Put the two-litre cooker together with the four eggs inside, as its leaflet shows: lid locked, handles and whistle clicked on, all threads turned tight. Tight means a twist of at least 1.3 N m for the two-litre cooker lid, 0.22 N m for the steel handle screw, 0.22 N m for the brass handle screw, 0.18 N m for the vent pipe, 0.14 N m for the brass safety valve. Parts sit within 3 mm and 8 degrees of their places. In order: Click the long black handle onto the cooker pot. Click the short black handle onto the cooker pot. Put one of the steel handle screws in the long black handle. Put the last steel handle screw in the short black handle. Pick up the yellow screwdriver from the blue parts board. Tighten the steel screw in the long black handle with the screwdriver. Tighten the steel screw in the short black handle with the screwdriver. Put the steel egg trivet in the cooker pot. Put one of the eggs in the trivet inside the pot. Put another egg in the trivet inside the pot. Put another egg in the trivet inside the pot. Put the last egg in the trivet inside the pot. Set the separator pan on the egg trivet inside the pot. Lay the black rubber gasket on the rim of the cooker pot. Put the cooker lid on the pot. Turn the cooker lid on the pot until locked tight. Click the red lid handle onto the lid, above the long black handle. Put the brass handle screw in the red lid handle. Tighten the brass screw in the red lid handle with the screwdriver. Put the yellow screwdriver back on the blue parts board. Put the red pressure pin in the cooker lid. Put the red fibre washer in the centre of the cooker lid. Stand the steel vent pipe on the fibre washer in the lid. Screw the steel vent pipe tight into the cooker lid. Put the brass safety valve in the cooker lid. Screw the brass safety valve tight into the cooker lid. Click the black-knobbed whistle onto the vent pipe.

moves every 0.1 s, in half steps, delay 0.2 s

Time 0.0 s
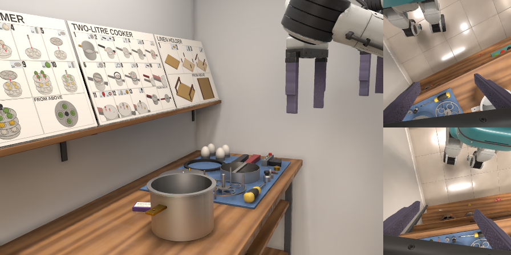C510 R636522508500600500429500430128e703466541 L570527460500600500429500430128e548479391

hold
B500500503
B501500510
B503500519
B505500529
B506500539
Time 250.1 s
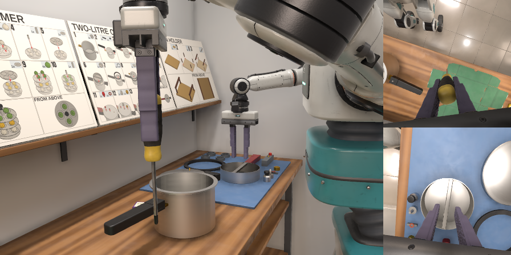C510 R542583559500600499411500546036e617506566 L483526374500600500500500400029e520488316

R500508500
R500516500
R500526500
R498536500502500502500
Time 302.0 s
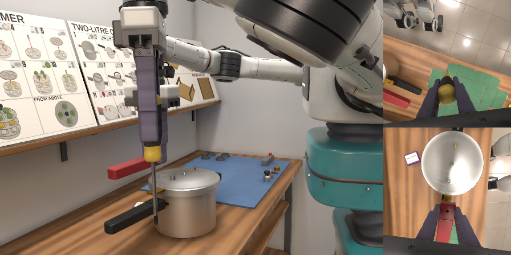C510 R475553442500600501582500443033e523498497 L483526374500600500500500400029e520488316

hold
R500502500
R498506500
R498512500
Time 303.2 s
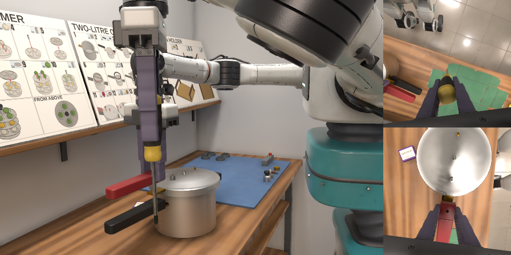C510 R475564441500600500582500442033e523504498 L483526374500600500500500400029e520489316

hold
hold
R500502498e500496500
R500506498e500498498
R500510498e500502500
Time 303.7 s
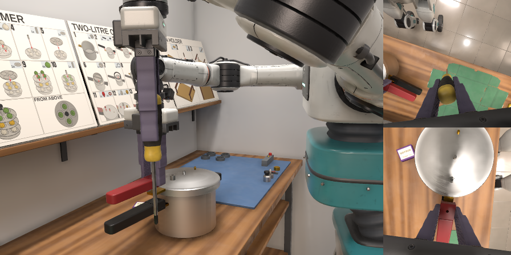C510 R475566441500600500582500442033e523505498 L483526374500600500500500400029e520489316

R500514500e500506502
R500516500
R500518500
R500516500
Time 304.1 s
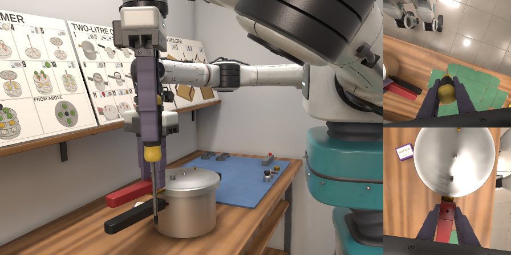C510 R475568441500600500582500442033e523506498 L483526374500600500500500400029e520488316

R500516500
R500516500
R500520500
R500522500
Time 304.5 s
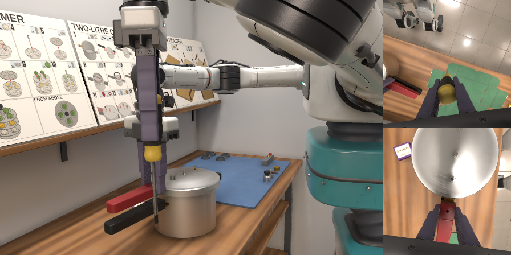C510 R474571441500600500582500442033e523507498 L483525374500600500500500400029e520488316

R500524500
hold
R500524500498498500500
hold
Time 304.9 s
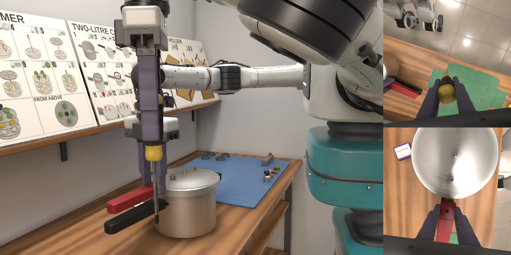C510 R475571441500600500582500442033e523507498 L484525374500600500500500400029e520488316

R498522498
hold
hold
R498518498
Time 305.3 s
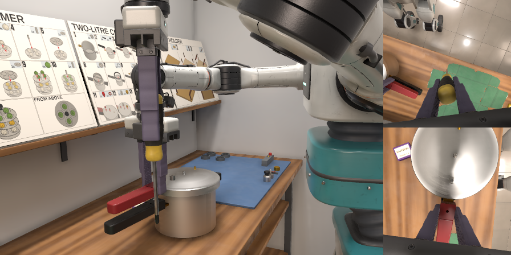C510 R475571441500600500582500442033e523507498 L484525374500600500500500400029e520488316

R498514498
R498508498
R498500498
R498496498
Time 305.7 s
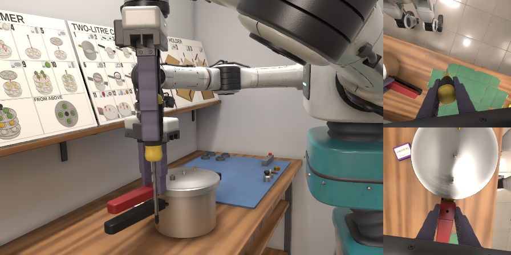C510 R475571441500600500582500442033e523507498 L483525374500600500500500400029e520488316

R498494498
R498492498
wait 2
R497494496
R497496496
R500498498
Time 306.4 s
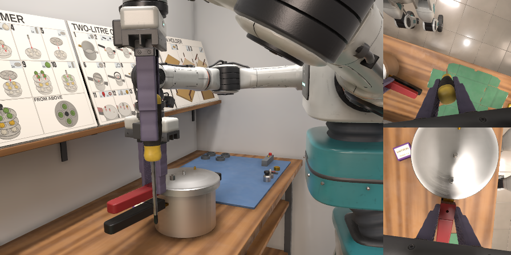C510 R475571441500600500581500442033e523507499 L483525374500600500500500400029e520488316

R500500498500498500512
hold
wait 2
R500500500
hold
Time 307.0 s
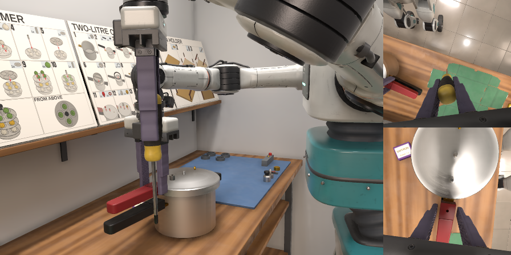C510 R474571441500600500582500442045e523507498 L483525374500600500500500400029e520488316

hold
R500490500
R502478500
R505462505
R508452515
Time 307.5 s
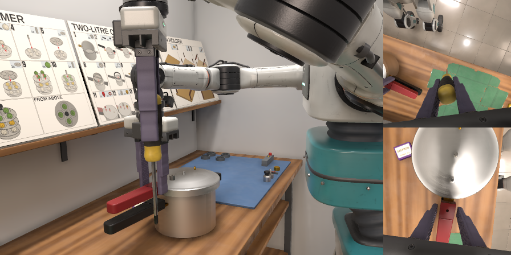C510 R474570441500600500582500443045e523507498 L483526374500600500500500400029e520488316

R521452535e508472545
R535462560
R550478584500498500500
R560492599
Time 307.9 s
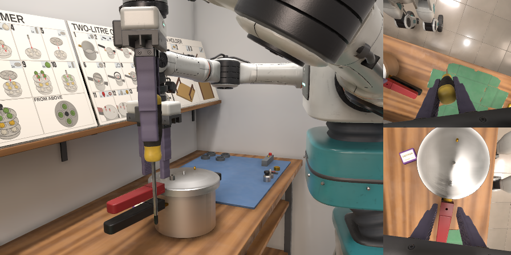C510 R477561445500600500582500443045e524502503 L483526374500600500500500400029e520489316

R567500608500498498500
R568500610499496496500e558508609
R568502610e569504606
R567502608500498498473
